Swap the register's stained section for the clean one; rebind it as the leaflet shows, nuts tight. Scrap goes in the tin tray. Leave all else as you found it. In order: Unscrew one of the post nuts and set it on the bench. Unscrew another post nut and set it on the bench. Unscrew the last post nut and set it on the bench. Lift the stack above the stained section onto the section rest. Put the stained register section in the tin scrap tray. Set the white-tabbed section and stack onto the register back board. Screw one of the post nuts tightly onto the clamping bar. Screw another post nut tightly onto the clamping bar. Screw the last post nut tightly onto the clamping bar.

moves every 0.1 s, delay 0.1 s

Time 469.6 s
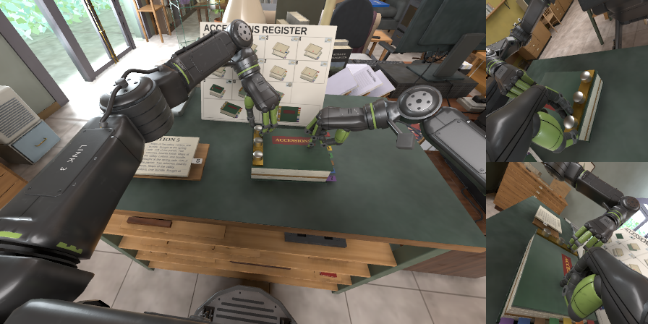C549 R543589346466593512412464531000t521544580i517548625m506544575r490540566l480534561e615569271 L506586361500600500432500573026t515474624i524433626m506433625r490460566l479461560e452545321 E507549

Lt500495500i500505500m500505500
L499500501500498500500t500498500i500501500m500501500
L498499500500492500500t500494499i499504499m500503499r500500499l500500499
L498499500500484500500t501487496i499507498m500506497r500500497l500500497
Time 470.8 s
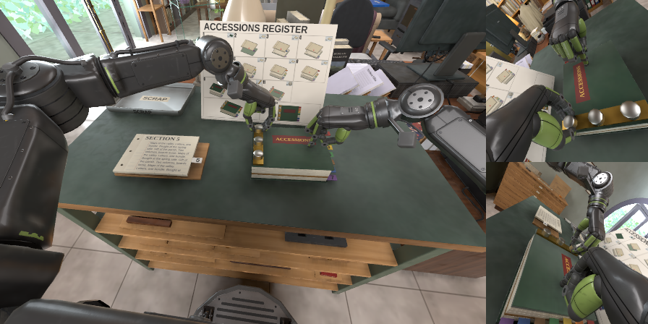C549 R543588346466593512412464531000t521544580i517548625m506544575r490540566l480534561e615569271 L507586361500600500409500458017t513469624i524438625m507437625r490459558l479460553e418535316 E507549

L499500498500461500500
L499500498500461500500e510480498
L500500498500458501500t506483495r499499499l500499499e515497504
L500500499500452501500e524505508
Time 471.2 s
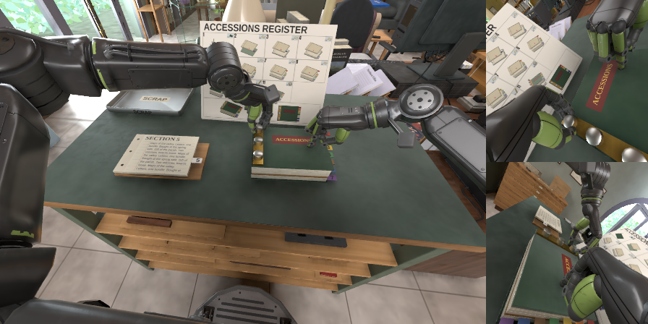C549 R543589346466593512412464531000t521544580i517548625m506544575r490540566l480534561e615569271 L507586361500600500441500420016t514468624i524437626m507437625r490459557l479459552e419528315 E507549

L500500499500447500500
L500500499500445501500i498512496r500499499
L500500499500444501500
L500500500500444501500e555497501
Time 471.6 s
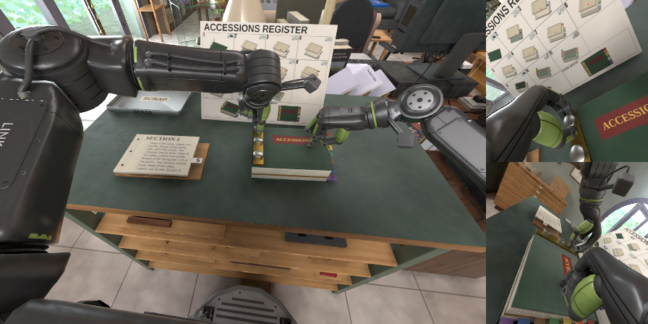C549 R543589346467593512412464531000t521544580i517548625m506544575r490540566l480534561e615569272 L507586361501600500515500401016t516468624i524436626m507438625r490458556l478459551e433528318 E507549

L500500500500443502500e556497496
L500499500500444502500
L500499500500454501500t502482494i498511497m499508497e542519498
L499499500500477501500
